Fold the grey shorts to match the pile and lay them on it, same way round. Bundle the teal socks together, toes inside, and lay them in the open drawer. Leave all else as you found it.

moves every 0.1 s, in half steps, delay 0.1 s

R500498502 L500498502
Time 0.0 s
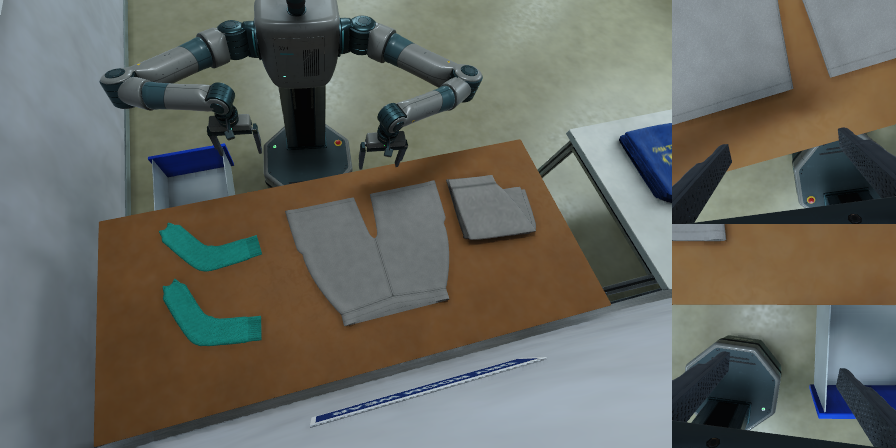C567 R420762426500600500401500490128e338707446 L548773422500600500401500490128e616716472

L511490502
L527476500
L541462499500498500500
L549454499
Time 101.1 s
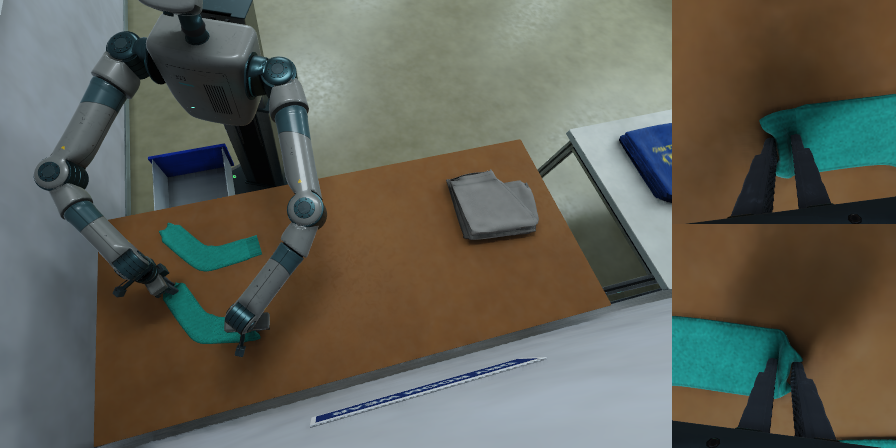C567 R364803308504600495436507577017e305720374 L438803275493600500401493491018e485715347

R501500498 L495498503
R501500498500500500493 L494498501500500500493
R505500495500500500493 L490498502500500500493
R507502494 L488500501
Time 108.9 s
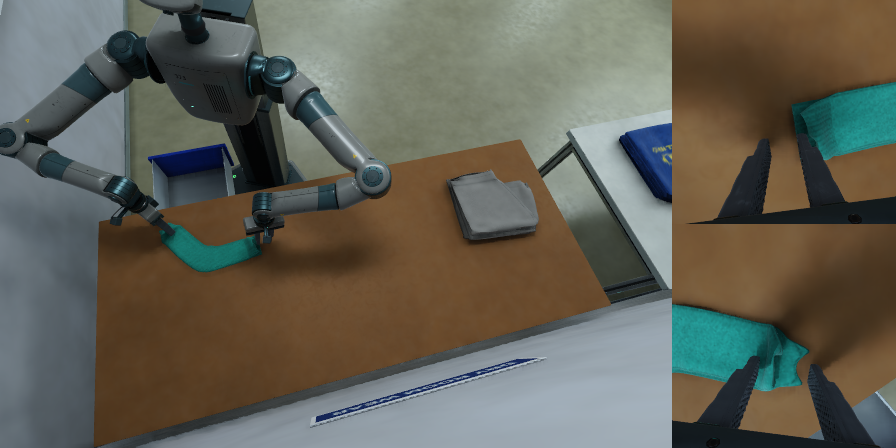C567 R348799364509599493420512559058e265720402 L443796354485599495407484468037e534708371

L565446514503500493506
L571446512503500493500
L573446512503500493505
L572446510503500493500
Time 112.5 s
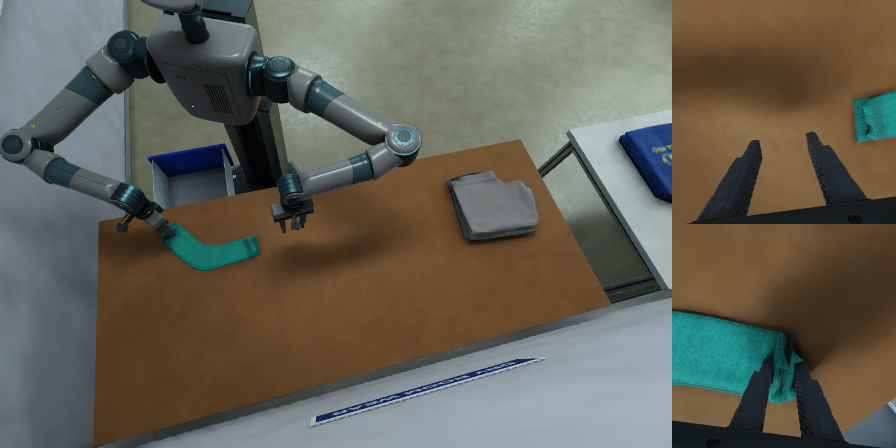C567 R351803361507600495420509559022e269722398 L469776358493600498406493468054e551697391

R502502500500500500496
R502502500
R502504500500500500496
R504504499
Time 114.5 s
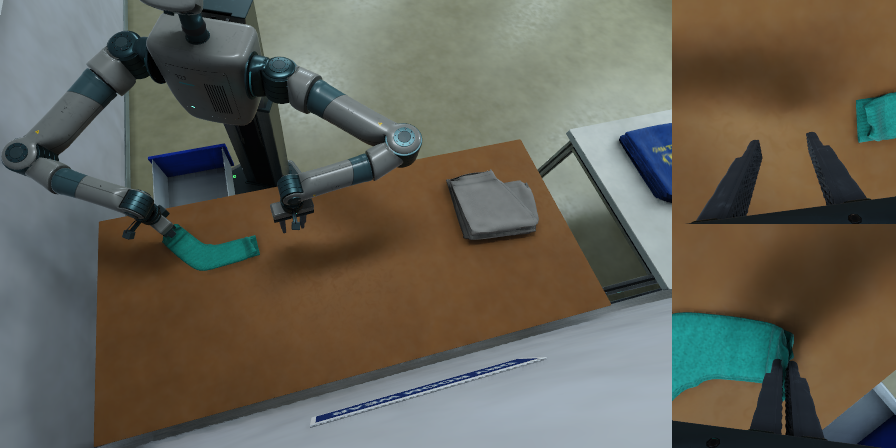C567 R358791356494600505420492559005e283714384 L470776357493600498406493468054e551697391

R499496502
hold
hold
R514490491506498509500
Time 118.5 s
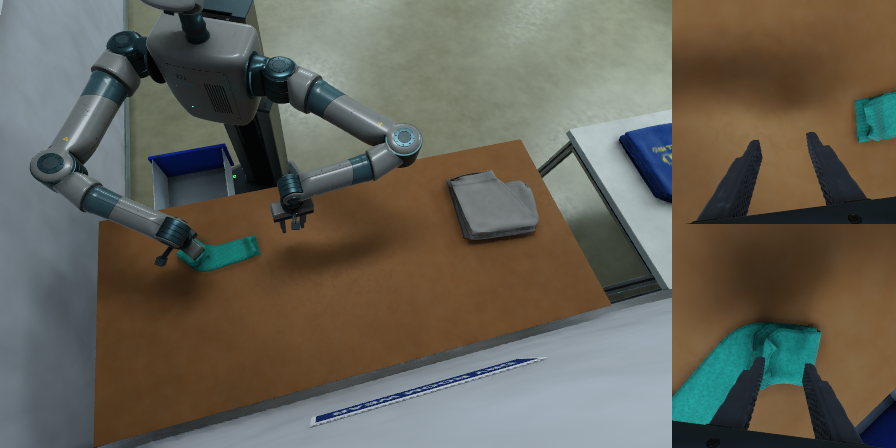C567 R377786341489599507420487558050e308701370 L469776358493600498406493468054e551696391

R451518538481500470500
R460528530484504475500
R468532520487508480500
R480524511
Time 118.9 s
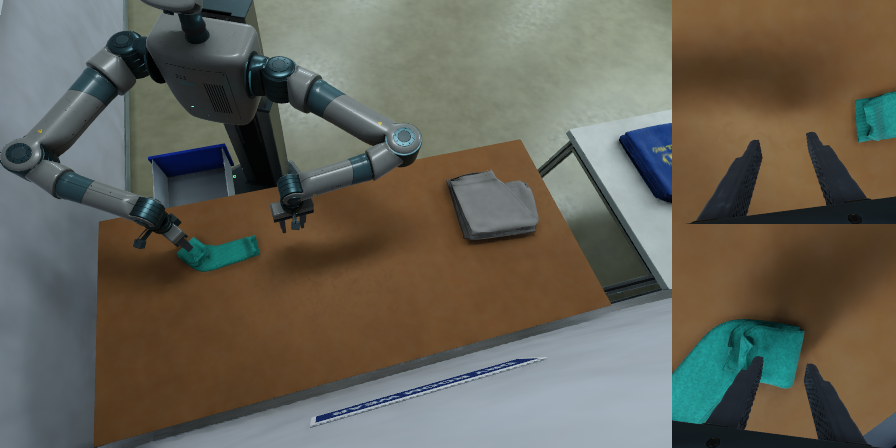C567 R370790346504600496420506560050e289705379 L469776358493600498406493468054e552696392

R489514507496504493500
hold
hold
R499498502500500500500
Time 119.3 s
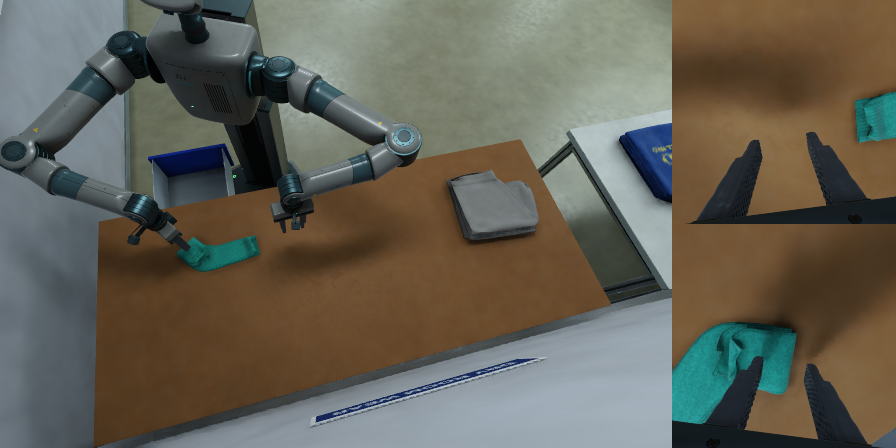C567 R369792347507600495422509561050e286707381 L469776358493600498406493468054e552696392

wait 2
R504516501498500499496
R510534498497500497494
R508546498
R504546499
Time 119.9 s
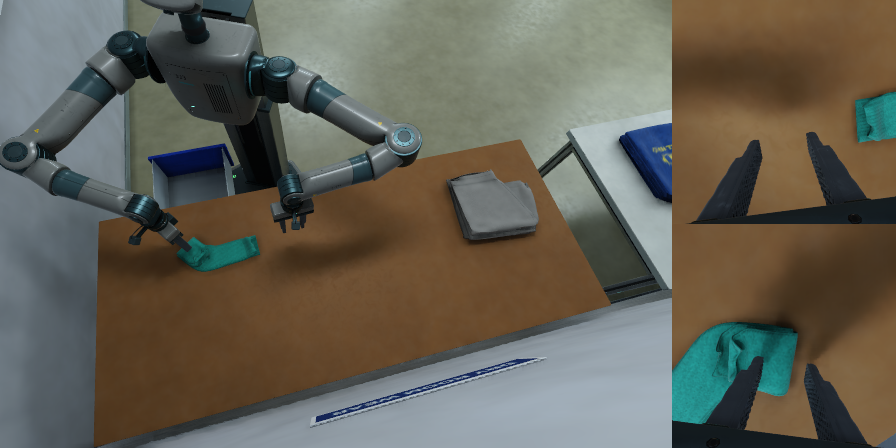C567 R370796347508599494422510561050e287710381 L469776358493600498406493468054e551696391

R502538500
R500530502
R500518502
R499510502500500500496
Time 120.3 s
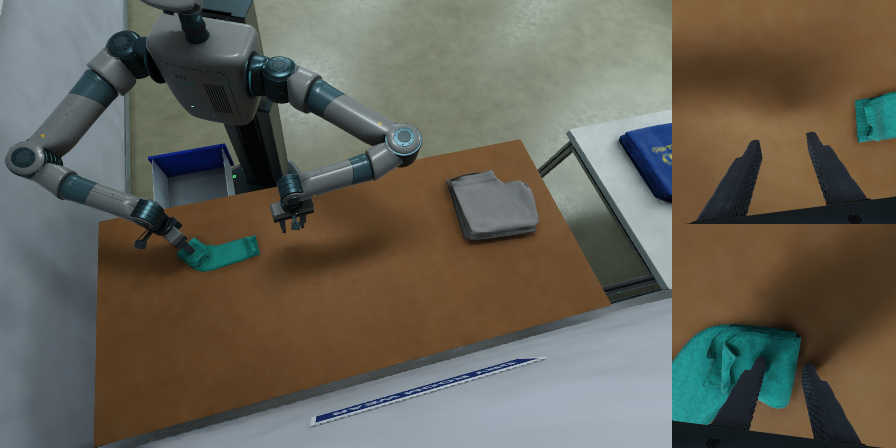C567 R370802346509599494422511561043e288714381 L469776358493600498406493468054e551696391

R500506502
R500506502500500500496
R502506500
R500506500500500502496
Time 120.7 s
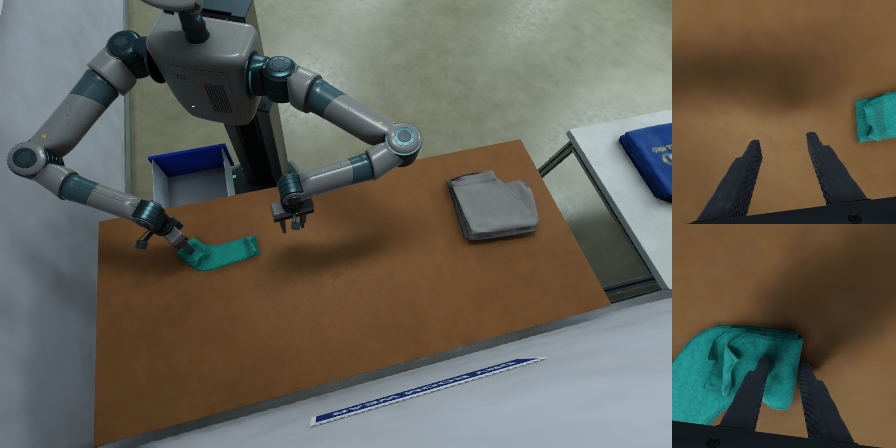C567 R371802346509599493422511561036e288714381 L469776358493600498406493468054e551696391

R502506500
R500506500500500502496
R502506500
R500506502502500500496
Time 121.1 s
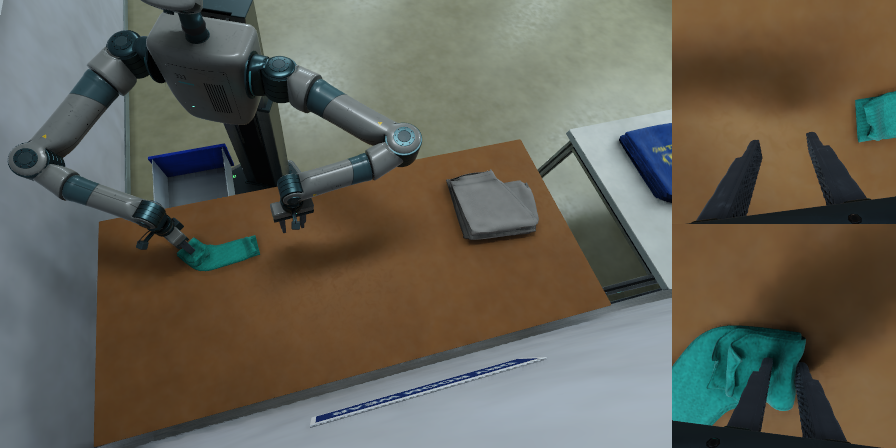C567 R371802345509599493422511561028e289714381 L469776358493600498406493468054e551696391

R502506500
R502506500502500501495
R502506500500500502500
R500506502500500502496e509498494
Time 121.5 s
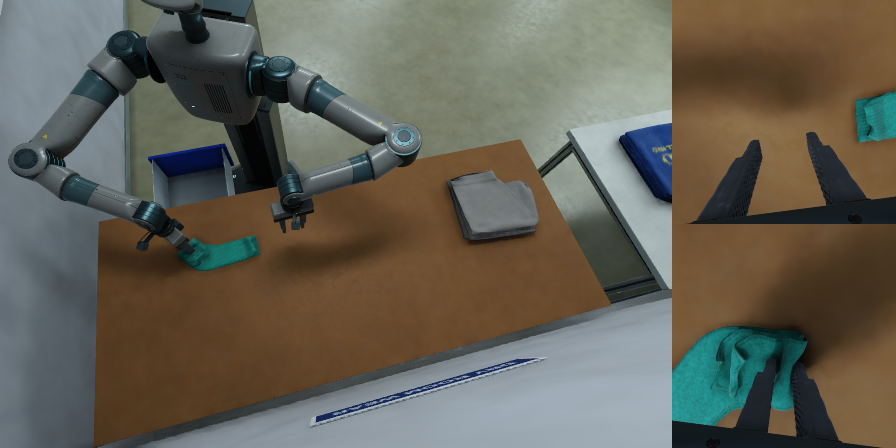C567 R372802345509599493422511561019e290714380 L469776358493600498406493468054e551696391

R502506501
R500508502500500500495
R502508500
R500508500502500500494
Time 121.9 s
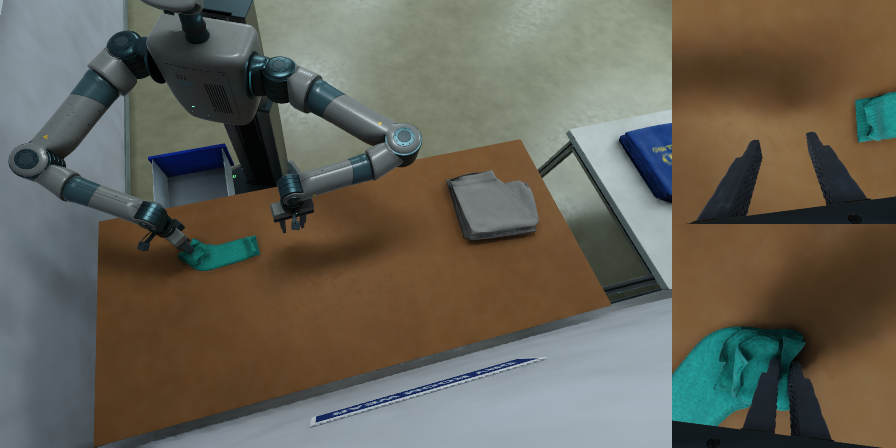C567 R372802344509599493422511561012e290714380 L469776358493600498406493468054e551697391

R504508499502500501494
R505508497
hold
R504508499500500500500
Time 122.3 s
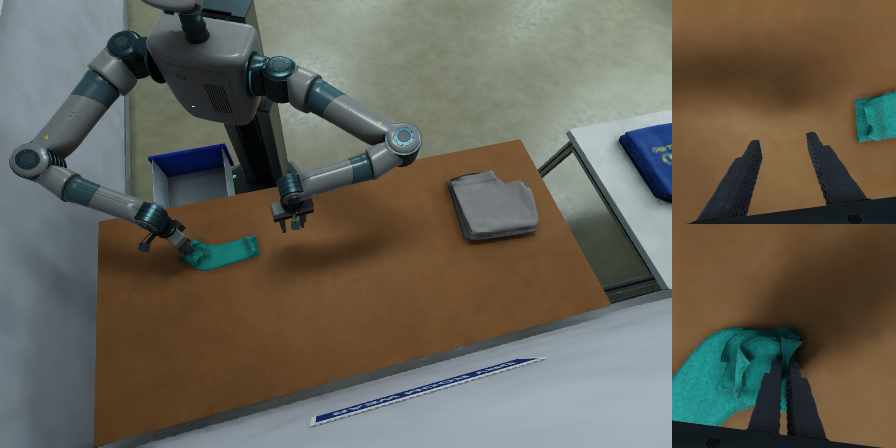C567 R373802344508599494422510561007e291714379 L469776358493600498406493468054e551697391

hold
hold
hold
R500492502499492506500 L502498501
R503478503497486513500 L507498503
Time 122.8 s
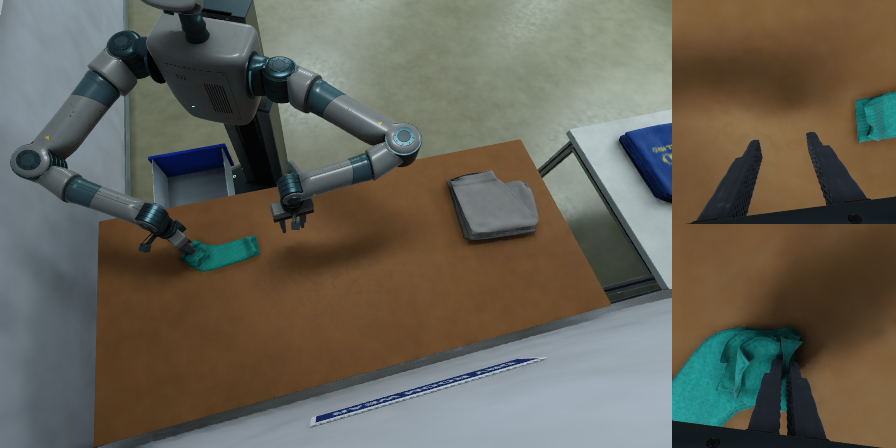C567 R373802343508599493421510560007e292713379 L469776358493600498406493468054e551697392

R509466502496480517500 L513498503
R511460502496478519500 L515496505
R515460501496478519500 L516496507
R518464500494478520500 L516498507500500500503
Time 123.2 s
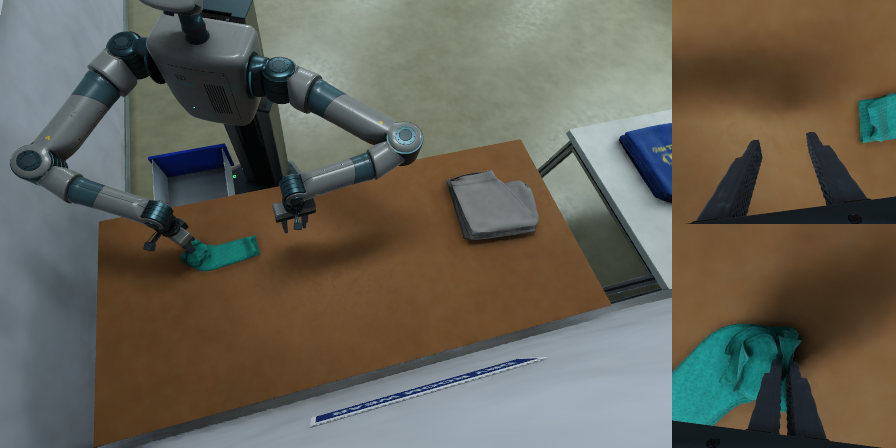C567 R375796343498600492414503550007e298707375 L472776358493600498406493468054e553697394

R522468499495478522500 L517498504
R524470499497478523500 L521498503
R526474498497478523500 L522498505
R528476498499480523500 L522498507
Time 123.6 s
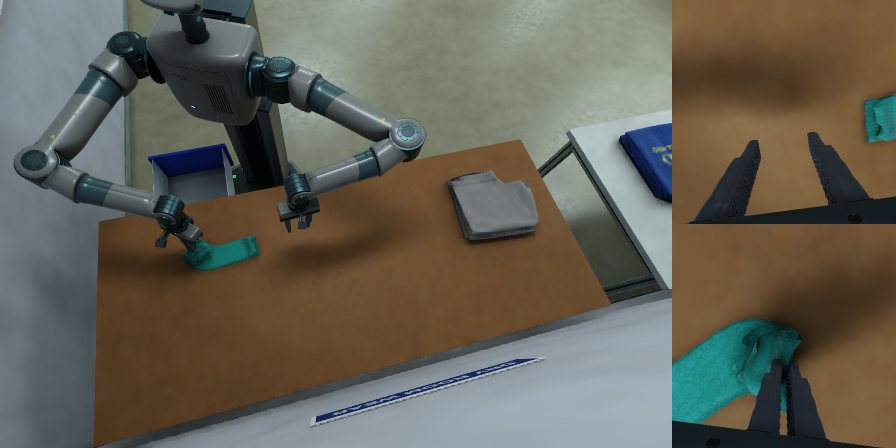C567 R379792343487598488408493539007e309702370 L475776358493600498406493468057e555697398

R530480497499480523500 L520498508
R532482497499480523500 L520498506
R532486497501480522500 L517498504
R534490498501480524500 L517498504
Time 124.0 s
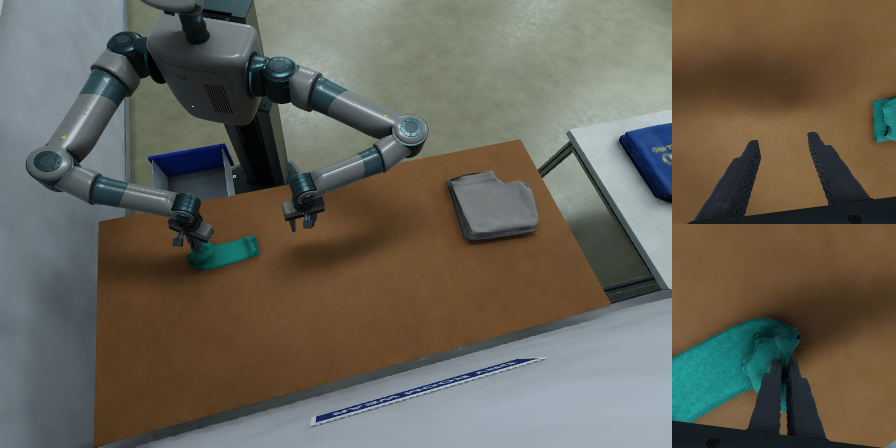C567 R385789342476596486406480528007e321698366 L479776359493600498406493468057e557697402

R534494496503480524500 L513498505
R534496496503480524500 L511498504
R532500497505480521500 L507498504
R531504499505480521500
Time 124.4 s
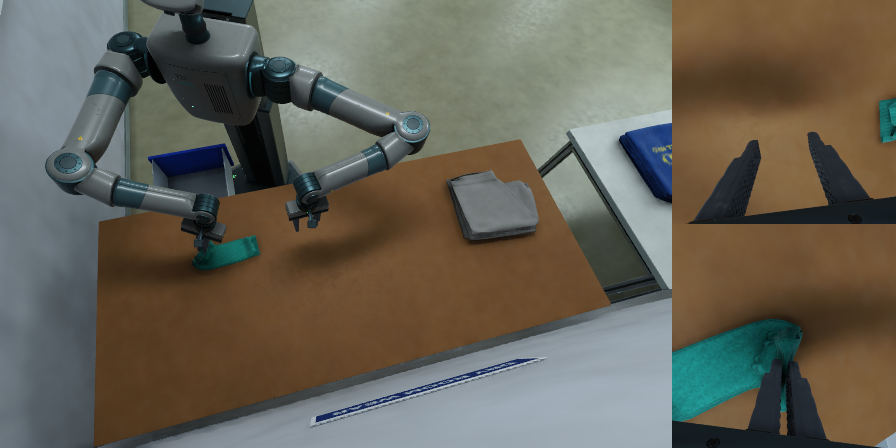C567 R390788341466593485407468518007e336697364 L481776359493600498406493468057e558698404

R528508498507480521500
R526510498507480521500 L499498502
R524512499509478521500
R522514499509478521500
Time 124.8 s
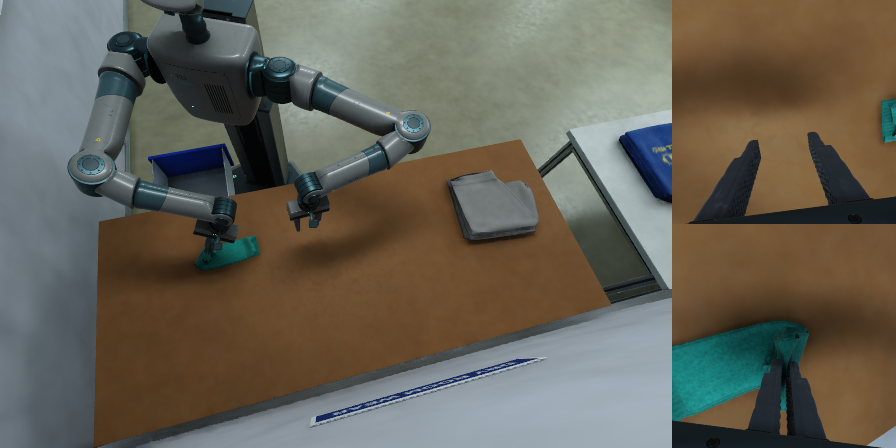C567 R395790340456589484410457506007e348699364 L482776359493600498406493468057e558698404

R518518500511478520500
R516520500511478520500
R513520501510478518500
R511522502510478518500
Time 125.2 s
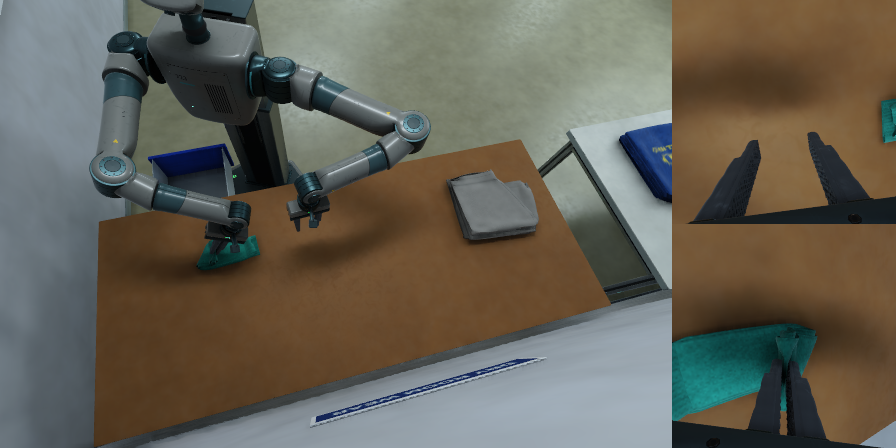C567 R399794340447583484417445490007e358702365 L482776359493600498406493468057e558698404

R506522501510476516500
R502522501510478516500
R500514502507484511500
hold
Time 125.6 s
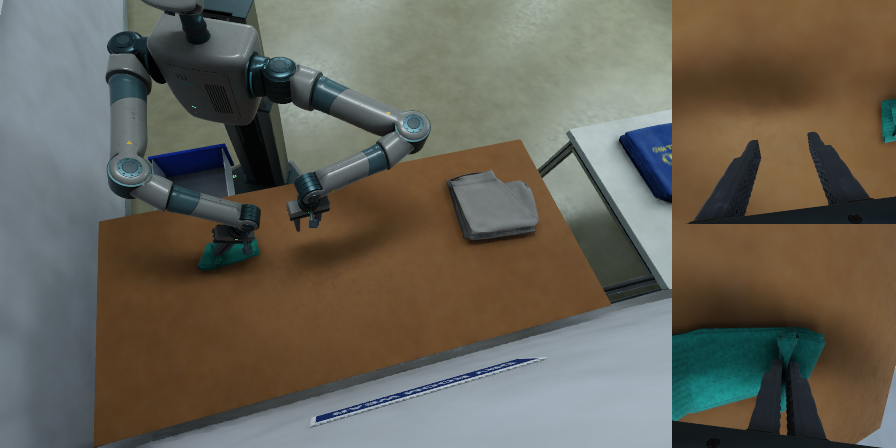C567 R400797340442579482424439477007e365705366 L482776359493600498406493468057e558698404

hold
hold
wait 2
R503504503
R505506505500500500507
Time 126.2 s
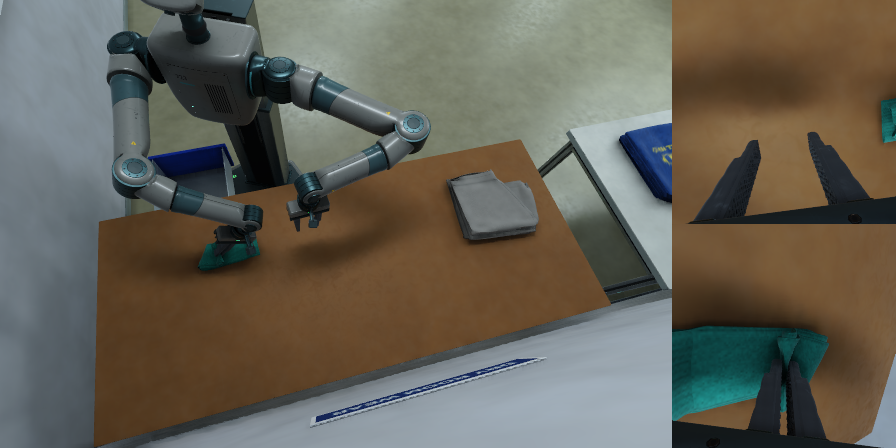C567 R400798340441579481425438476007e365705366 L482776359493600498406493468057e558698404

R508504506501500498500
R507498504501500496514
R510492506503500493500
R513490505502500491500
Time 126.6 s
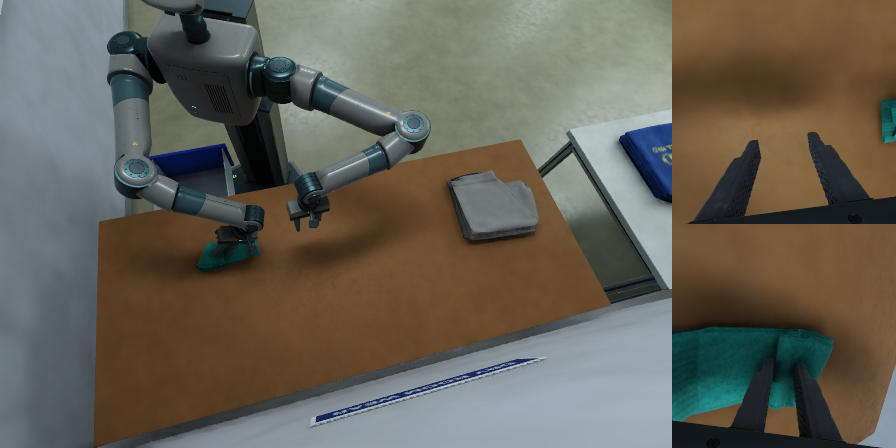C567 R401799340443580482424440476024e365705367 L482776359493600498406493468057e558698404

R518490508503500487500
R521492510505500485500
R523492511504500483500
R527492512506500482504
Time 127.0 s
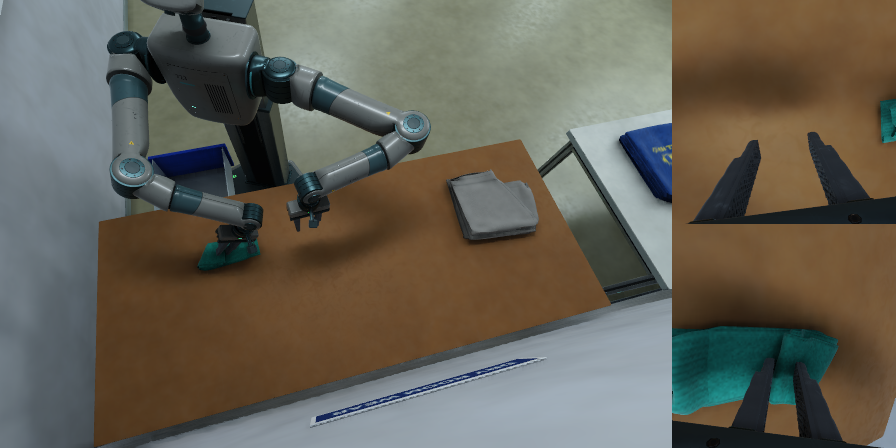C567 R405797341448584483420446474024e363704366 L482776359493600498406493468057e558698404

R527486512506500482500
R525476511506500482504
R516458507507500478500
R505442503508500472508
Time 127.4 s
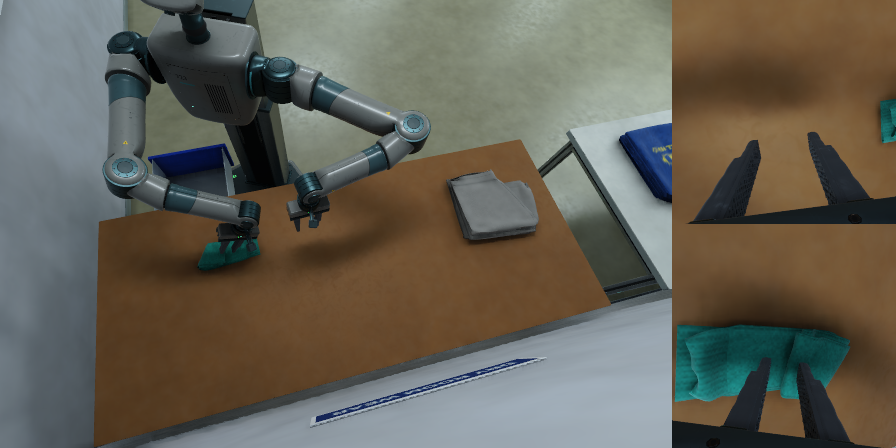C567 R410794343459590487414457472032e359702365 L482776359493600498406493468057e558698404

R487428499511500467500
R470424495510502465506 L494498501
R449438491507508470500 L479502499
R432458489505516478507 L462508494
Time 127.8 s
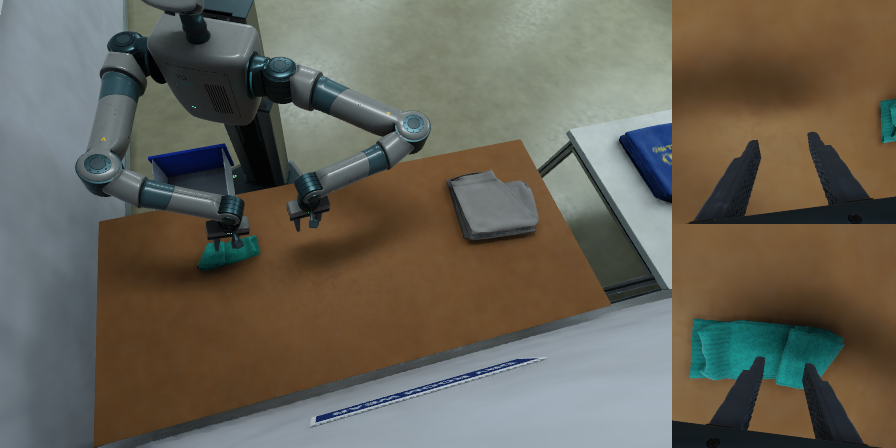C567 R406782342477597492407475472046e341696364 L481776359493600498406493468057e558698403

R423476487503522485500 L446512490
R419482486502524489506 L436514488
R417484486500526492500 L427516488500502500500e451500421
R417482488500526492506 L419518488
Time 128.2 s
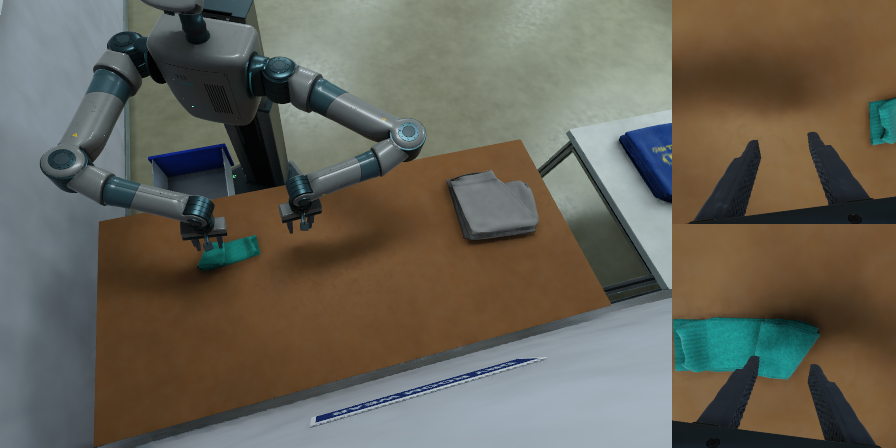C567 R395779339483598495403483482059e324694366 L473778357493600498406493468057e552698392

R417482488500526490500 L412520485
R417482486500524490507 L406522483
R417482486502524489500 L403524481
R417482486502524491506 L402524484
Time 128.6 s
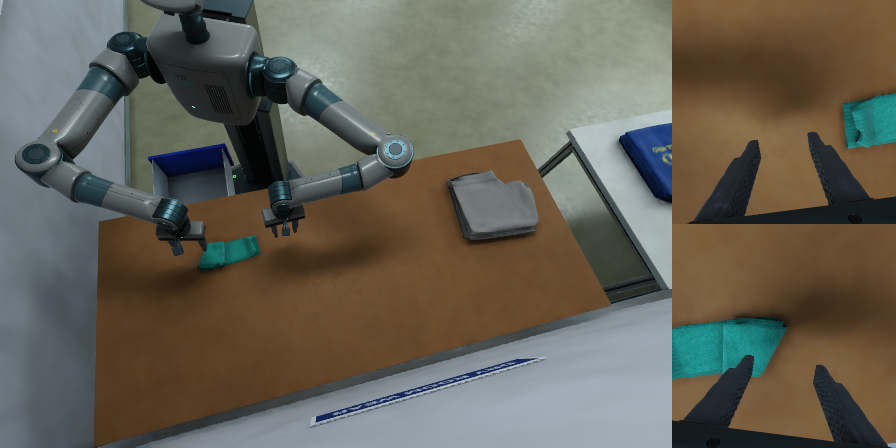C567 R381776337488599497401488497072e309693370 L458782354494600498405493468057e541699378

R419482486500526492500 L406524485e414514421
R419482486500526490506 L410522484498502500500
R419482486500526490500 L417520486
R417484486500526490506 L424518489
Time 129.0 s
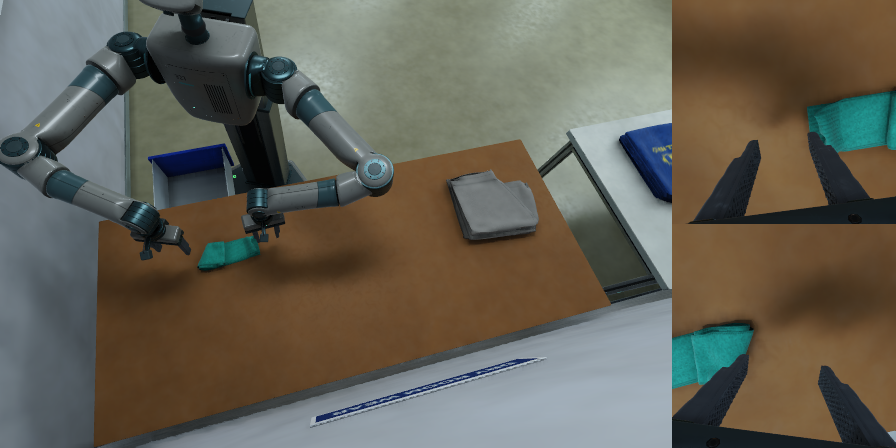C567 R367774334494600499401494511084e296693375 L443786351494600498405493469057e527702365

R417484486500524492500 L432514489
R421484487500524492500 L442512489
R445488492501516494500 L460508495
R470492497
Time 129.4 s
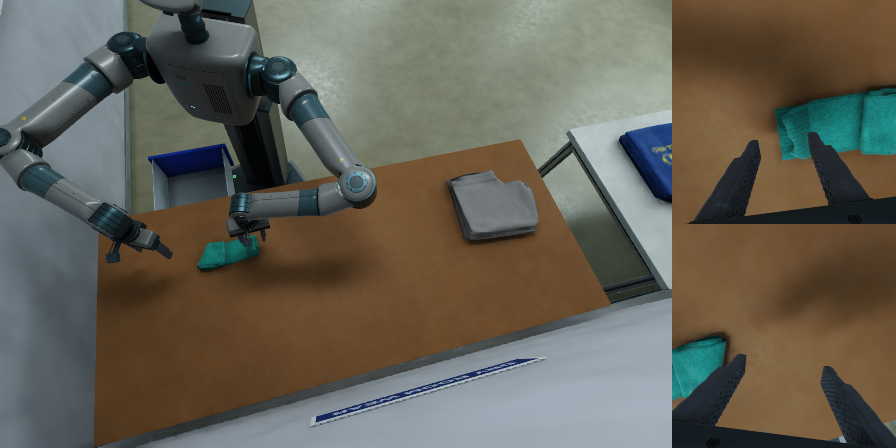C567 R354771331499600500403499525090e285693382 L432789349494600498405493469057e518704359

hold
hold
hold
hold
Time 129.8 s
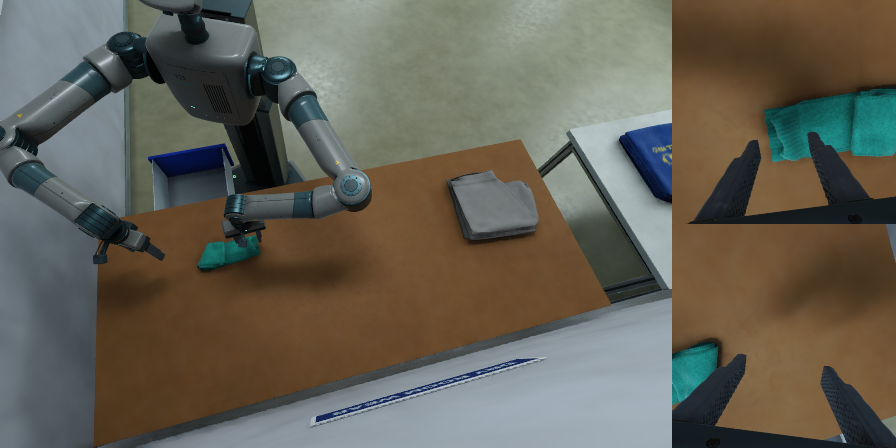C567 R352771331500600500404500527090e284693382 L430790349493600498405493469057e517704359

R484496504500498500503 L500514502500498502497
R470494505500494500507e482496512 L503530503499496502495
R456494506500490500500e475490518 L505544505
R448492506500488500505e469494524 L503548503e500526502
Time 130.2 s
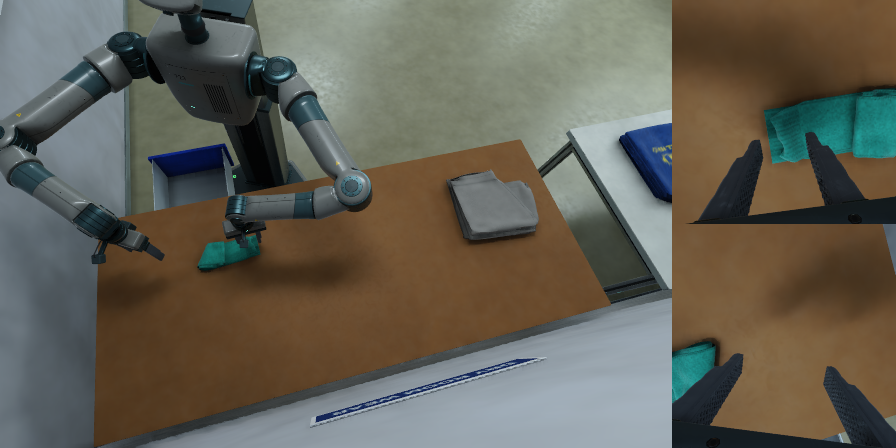C567 R348770331500600500403500525097e282692384 L430794349492600497406492468052e518707359

R440492508500486500500e465498527 L501548504e496522499
R434490507500484500505 L500540502
R428490506500482500500 L500532502
R426490507500482500506 L500524502
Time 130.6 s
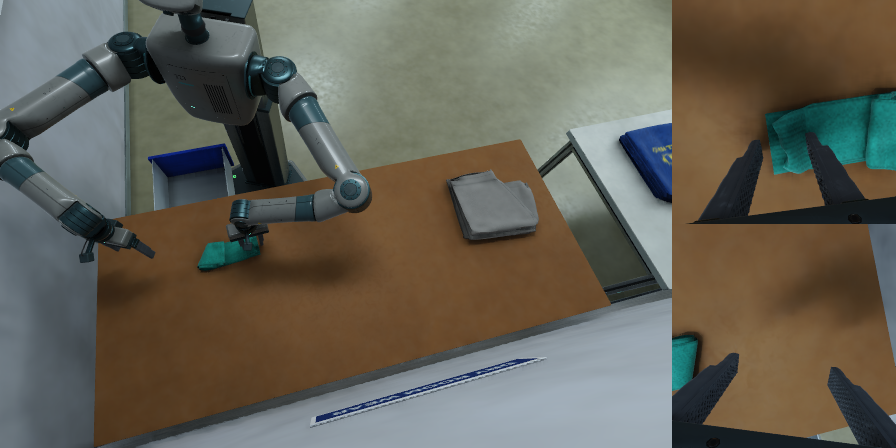C567 R337769332500600500401500516107e275692389 L431801349492600497406492468052e517710359

R423488505498482500500 L499514502
R421488506498482500504 L499508502500500502496
R424488507500482500500 L498504500
R428490506500484500504 L498502500500500500496
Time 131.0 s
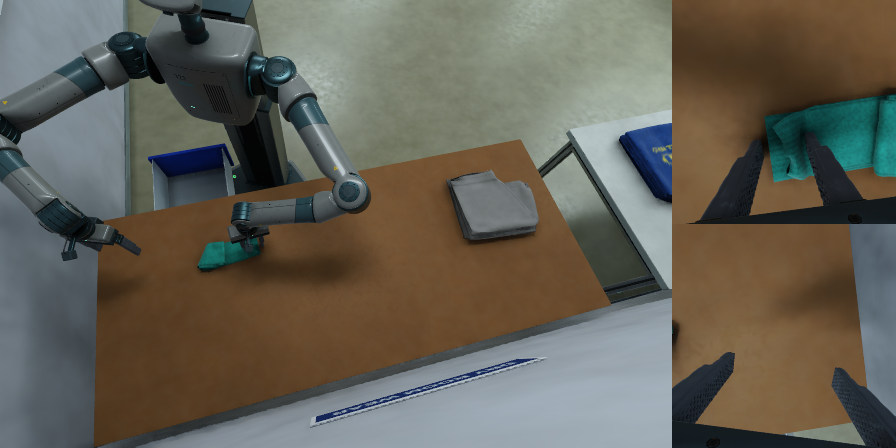C567 R326768332500600500400500506117e267692396 L431803349492600497406491468048e517712359

R434492507500484502500 L496502501
R440492506500486502503 L496502499500500500496
R448492504500488502500 L494502499
R454492504500490500500 L496502499500500500495
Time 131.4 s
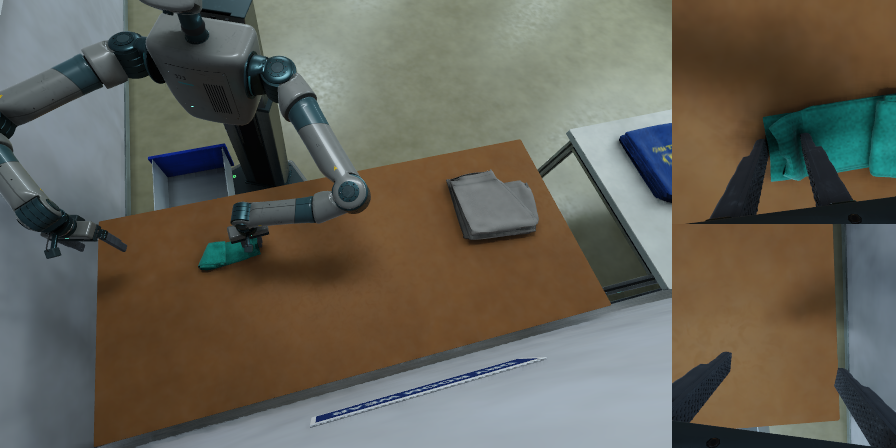C567 R314766333500600500400500497124e263692401 L430803349492600498406492468041e516712359

R468494503500492500500 L494502499
L496500499500500500496
L496502499
R500498502 L496502501500500500496
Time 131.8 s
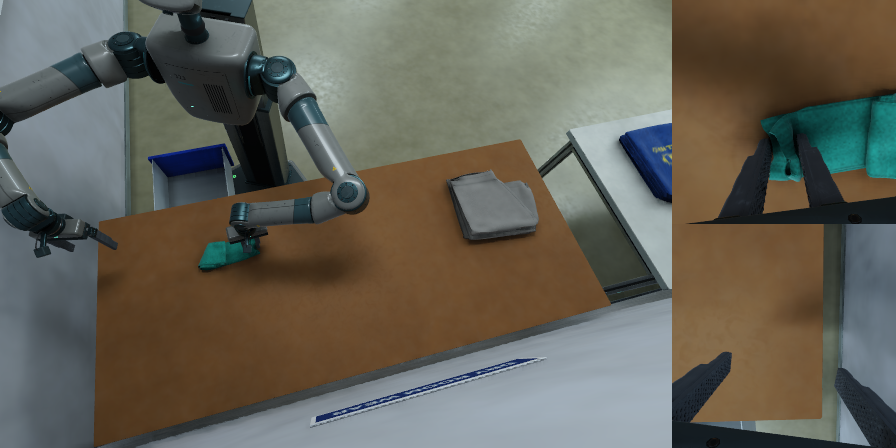C567 R310766334500600500400500493124e261692403 L429803348492600497406492468031e516712359

L496502501
L496502501500500500497
hold
L498502500500500500495
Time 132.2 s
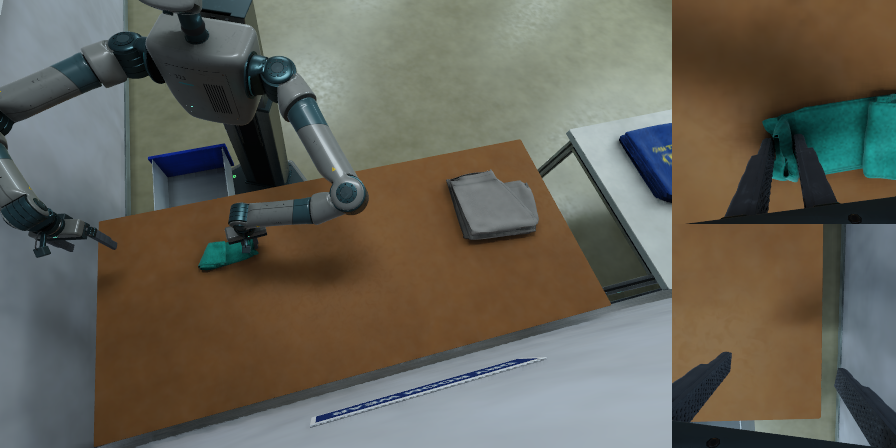C567 R310766334500600500400500493124e261692403 L428803348492600497406491468024e515712358

L496502501
L496502501500500500496
L496502501
L496502501500500500496
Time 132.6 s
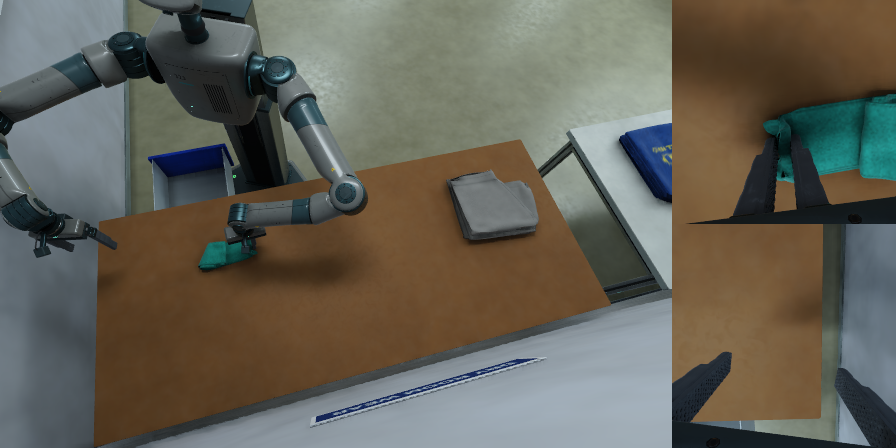C567 R310766334500600500400500493124e261692403 L427803348491600497406491468016e514712358

L496502501
L496502501500500498494
L494502499500500500494
L491504498
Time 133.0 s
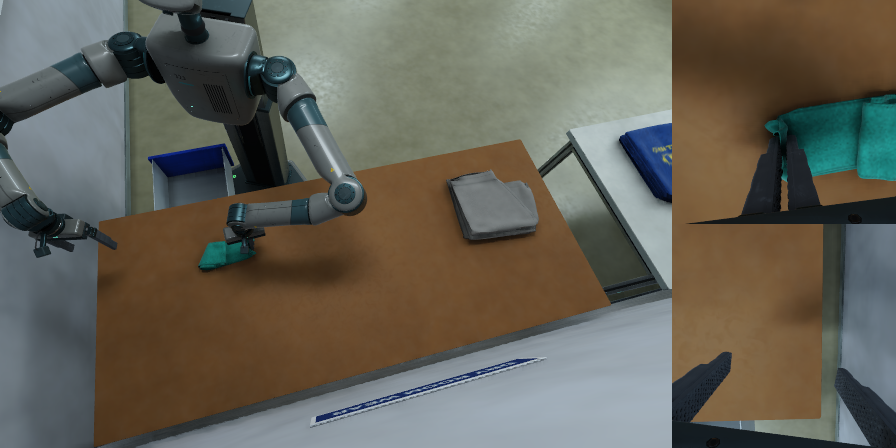C567 R310766334500600500400500493124e261692403 L427803348492600497406491468007e513712357

L492504500500500500500
hold
hold
hold
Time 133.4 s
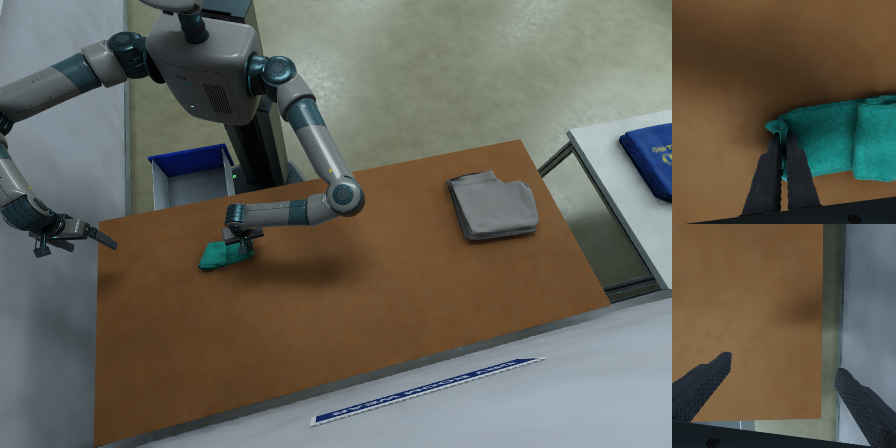C567 R310766334500600500400500493124e261692403 L425803347492600497406491468007e513712357

hold
L500490502501500498500
L498476500503500495500
L491458498504500489500
L485446497505500485500
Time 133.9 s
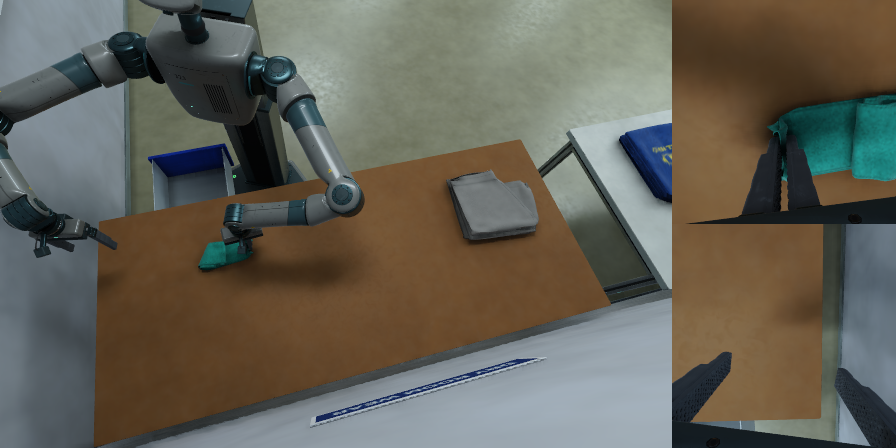C567 R310766333500600500400500493124e261692403 L425801347493600498406493468007e511711356

L476438493506500480500
L472440492507500478500
L476456495e436464472
Le461478484
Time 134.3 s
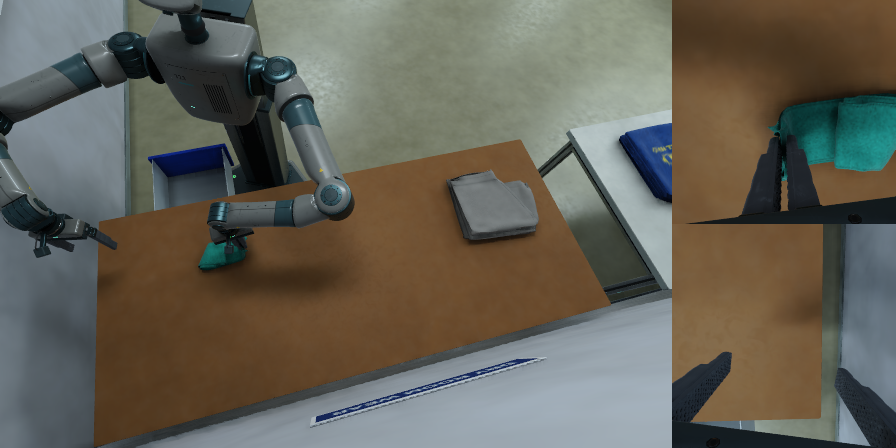C567 R310766334500600500400500493124e261692403 L421792346504600501405504468007e500704350

hold
hold
L502498501500500500500
hold
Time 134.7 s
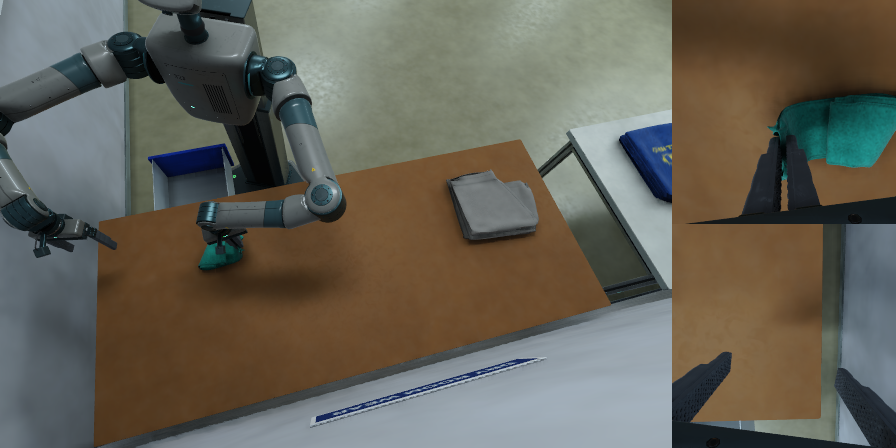C567 R310766334500600500400500493124e261692403 L420790346506600502406507468007e499703349

L491492498501500496500
L474478494504500489500
L456468488506500482500
L445466482509500475500
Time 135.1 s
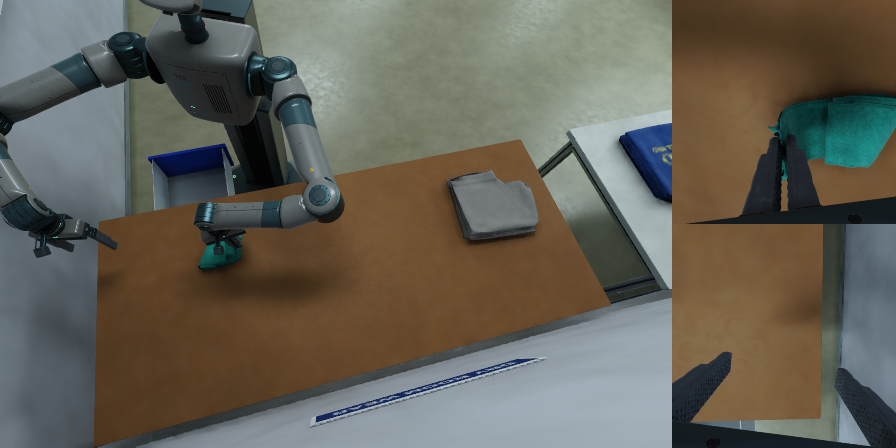C567 R310766334500600500400500493124e261692403 L418788345510599503406511468007e492701347

L438474481508500473500
L436482480508500472500
L436494480508500472500
L436504480510500471500
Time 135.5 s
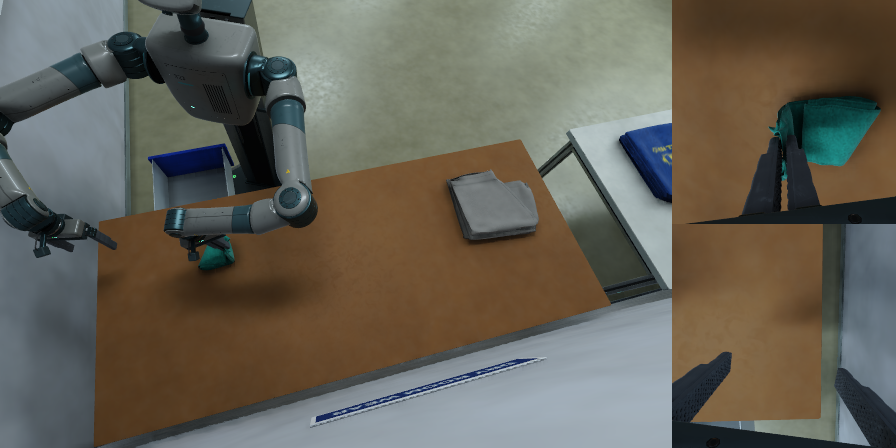C567 R310766333500600500400500493124e261692403 L406784340527596509410529469007e470699343

L440516481508500473500
L445526484509500475500
L452534486507502478500
L458538489506502480500
